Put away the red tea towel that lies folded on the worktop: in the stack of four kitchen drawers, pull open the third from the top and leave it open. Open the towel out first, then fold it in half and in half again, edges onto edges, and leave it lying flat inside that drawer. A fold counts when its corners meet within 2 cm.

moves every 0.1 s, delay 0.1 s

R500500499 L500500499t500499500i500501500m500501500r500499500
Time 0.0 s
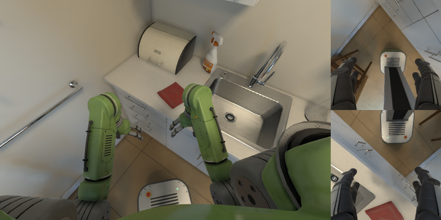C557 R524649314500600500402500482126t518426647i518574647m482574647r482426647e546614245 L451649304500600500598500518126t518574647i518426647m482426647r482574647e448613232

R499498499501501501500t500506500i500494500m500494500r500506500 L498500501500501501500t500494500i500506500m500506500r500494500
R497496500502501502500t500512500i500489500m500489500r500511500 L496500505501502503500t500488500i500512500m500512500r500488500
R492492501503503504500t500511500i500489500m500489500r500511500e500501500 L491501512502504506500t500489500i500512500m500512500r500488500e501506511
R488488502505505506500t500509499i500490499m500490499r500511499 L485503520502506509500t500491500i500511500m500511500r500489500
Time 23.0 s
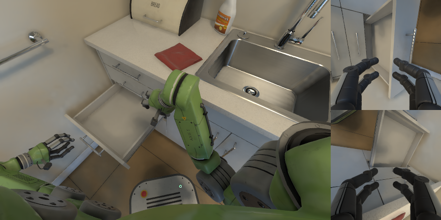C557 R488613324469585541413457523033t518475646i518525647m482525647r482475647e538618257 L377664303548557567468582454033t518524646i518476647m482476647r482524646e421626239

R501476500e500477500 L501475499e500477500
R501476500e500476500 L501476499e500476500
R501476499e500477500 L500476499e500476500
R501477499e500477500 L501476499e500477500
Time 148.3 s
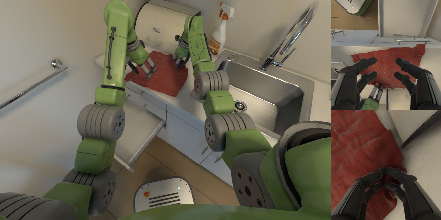C557 R518634417484595525584500555000t519495648i518507649m482506647r482488647e537585325 L473607368514597520418500557042t518529647i518471647m482471646r482529647e455583288

Rm500495499r500507499
Rm500495499r500508499
Rr500508499
Rt500509495i500485493m500488494r500512494
Rt500520489i500469482m500472483r500528484
Rt500531480i500456467m500458468r500542470
Rt499535475i500451459m500454461r500547463
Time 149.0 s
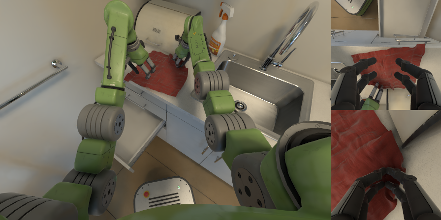C557 R518634417484595525584500555000t519496647i518506649m482505648r482489648e537585325 L473607368514597520418500557042t518529647i518471647m482471646r482529647e455583288

Ri500452459m500454461
Rm500454460r500547463
hold
Rt500533475
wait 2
R500498498t500533476m500454461
R500493498
R499483498501500499500i500451458
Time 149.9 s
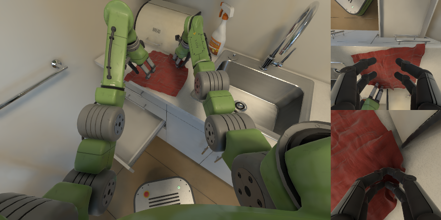C557 R518634417484596525584500555000t519498647i518506648m482504647r482489647e536585325 L473607368514597520418500557042t518529647i518471647m482471646r482529647e455583287

R498474497502500497500
R496473496504500493500
R495478495507500488500
R493483495509500485500
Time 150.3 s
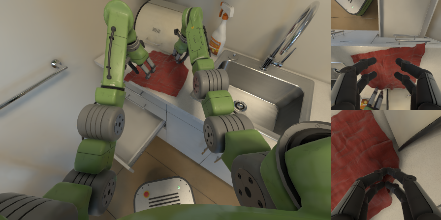C557 R517625416490595529583492555000t519498647i518506648m482504647r482489647e535583324 L473607368514597520418500557042t518529647i518471647m482471646r482529647e455583287

R492485495509500484500
R493485495510501484500
R494485495510501484500
R494487495509500485500
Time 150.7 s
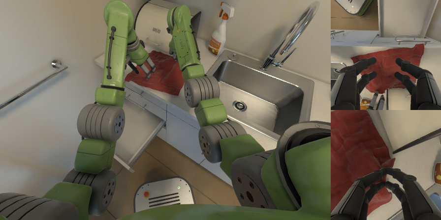C557 R516619415511590542579467551000t519498647i518506648m482505647r482489647e528587319 L473607368514597520418500557042t518529647i518471647m482471646r482529647e455583287

R495488495507500486500
R496491496505500490500
R497494498504500494500
R499497498502500497500
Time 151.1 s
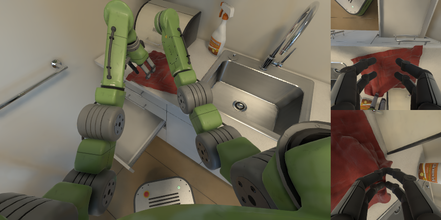C557 R514614414525583550572450548000t519498647i518506648m482505647r482490647e522589315 L473607368514597520418500557042t518529647i518471647m482471646r482529647e455583287

R500499498
hold
hold
hold
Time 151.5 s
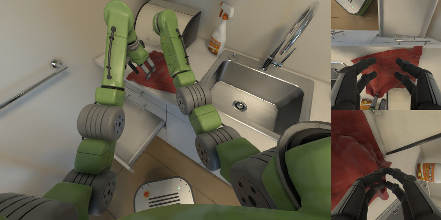C557 R514614414526582551571448547000t519498647i518506648m482505647r482490647e521590314 L473607368514597520418500557042t518529647i518471647m482471646r482529647e455583287

hold
hold
hold
hold
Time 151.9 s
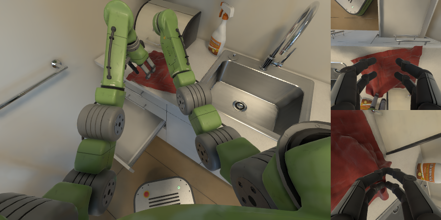C557 R514614414526582551571448547000t519498647i518506648m482505647r482490647e521590314 L473607368514597520418500557042t518529647i518471647m482471646r482529647e455583287

hold
hold
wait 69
R497504497
R494509495
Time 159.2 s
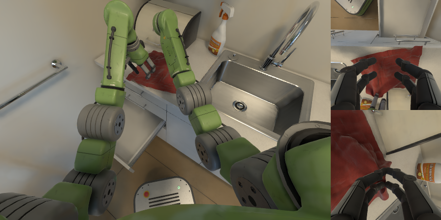C557 R514614414526582551571448547000t519498647i518506648m482505647r482490647e521590314 L473607368514597520418500557042t518529647i518471647m482471646r482529647e455583287

R490517492
R487522491
R484526489499500501500
R483524489498500503500
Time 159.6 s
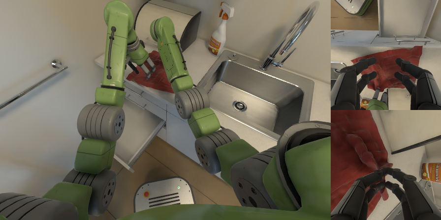C557 R511619412526582550571448547000t519498647i518506648m482505647r482490647e520594312 L473607368514597520418500557042t518529647i518471647m482471646r482529647e455583287

R485521490497500506500
R489517492496500508500
R500512498493500511500
R512506505491500514500
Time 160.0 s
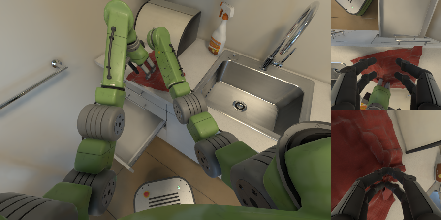C557 R504630408521586547575455549000t519498647i518506648m482505647r482490647e519598310 L473607368514597520418500557042t518529647i518471647m482471646r482529647e455583287

R521501511491500517500
R524501513491500517500
R524501513491500516500
R522501511491500515500
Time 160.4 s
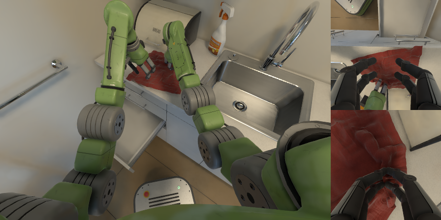C557 R510632412502594535582478553000t519498647i518506648m482504647r482489647e527593317 L473607368514597520418500557042t518529647i518471647m482471646r482529647e455583287

R519501509493500512500
R516502507496500509500
R513503506
R511504505i500452459r500547464
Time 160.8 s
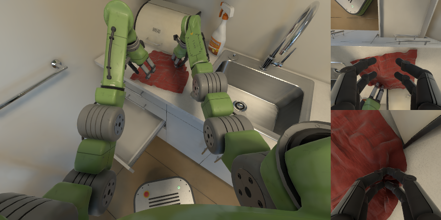C557 R517633416485596525584499554000t519498647i518506648m482504647r482489647e536586324 L473607368514597520418500557042t518529647i518471647m482471646r482529647e455583287

R506503502500500500500t500524484i500461472m500464474r500538475
Rt500507495i500484490m500486491r500518491
Rt500493500i500502498m500504499r500502499
Rt500493500i500505498m500507499r500500499
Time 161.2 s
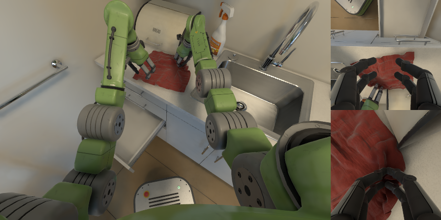C557 R520633418483595525584500555000t519496647i518506648m482505647r482489647e538584326 L473607368514597520418500557042t518529647i518471647m482471646r482529647e455583288

Rm500507500r500499500
Rm500507500r500498500
Rm500507501
R500501498t500497500i500503500m500509502r500497500
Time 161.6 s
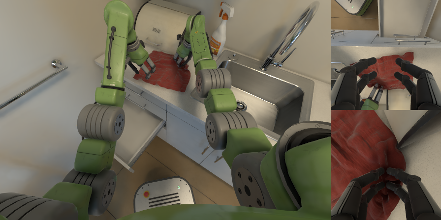C557 R520634418484595525584500554004t519490647i518510646m482508645r482490646e538584326 L473607368514597520418500557042t518529647i518471647m482471646r482529647e455583287

R501501499i500503500m500509502r500497500
R502501499t500497500i500503501m500509503r500496501
R503501500t500496500i500505501m500511502r500493501
R503501500i500503500
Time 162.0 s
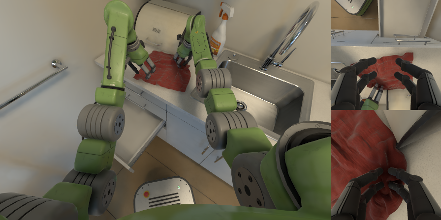C557 R521634418484595525584500554010t519487647i518513646m482514645r482488646e538584326 L473607368514597520418500557042t518529647i518471647m482471646r482529647e455583287

R504501500t500494500i500506500m500513502r500490500
R503501500t500498500i500503500m500509502r500494500
R503501500t500494500i500507500m500512501r500490500
R503502500t500497500i500504500m500509501r500498500
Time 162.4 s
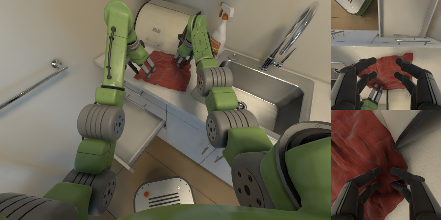C557 R522634419484595525584500554021t519481647i518518647m482522646r482479647e538583326 L473607368514597520418500557042t518529647i518471647m482471646r482529647e455583288

R503502500t500493500i500507500m500512501r500496500
R503501500t500497500i500503500m500508501r500501500
R503501500t500494500i500507500m500512501r500495500
R504502500t500497500i500503500m500508501r500498500
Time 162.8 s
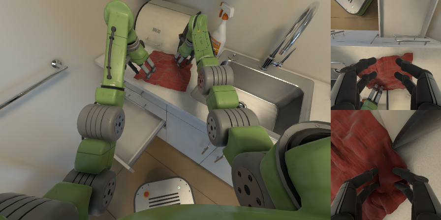C557 R523634420484595525584500555033t519475647i518524647m482529646r482475647e539581327 L473607368514597520418500557042t518529647i518471647m482471646r482529647e455583288

R504502500t500495500i500505500m500508501r500495500
R503502500r500497500
R502502499m500505501r500498500
R501501498m500503501
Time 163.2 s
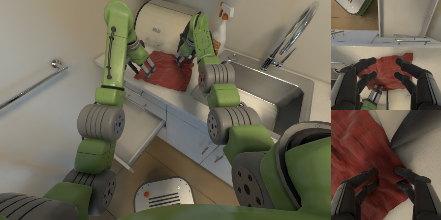C557 R525634421484595525584500555043t519470647i518529647m482534647r482471647e540580328 L473607368514597520418500557042t518529647i518471647m482471646r482529647e455583288

R500496498
R500489498m500501501
R500476498m500499500
R499467498501501500500m500495500
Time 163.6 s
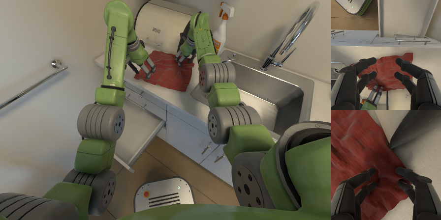C557 R525633421484595525584500554044t519470647i518530647m482536647r482470647e540579328 L473607368514597520418500557042t518529647i518471647m482471646r482529647e455583287

R497464498502506500500m500494499
R495469498503511500500
R493477499505516501500
R491485500506518501500
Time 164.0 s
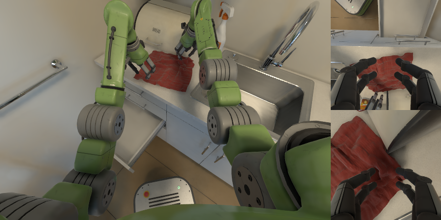C557 R524619421486595529588499548044t519470647i518530647m482531647r482470647e539576327 L473607368514597520418500557042t518529647i518471647m482471646r482529647e455583287

R491489501506519501500
R492490502506519500500
R492490501507519500500
R491489501507519500500
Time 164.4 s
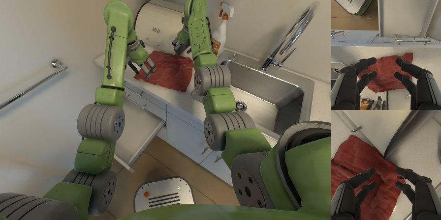C557 R521614422493592539597497523044t519470647i518530647m482530647r482470647e535580324 L473607368514597520418500557042t518529647i518471647m482471646r482529647e455583287

R491490501506519501500
R492489501506519501500
R492490501507519500500
R492490501507518500500
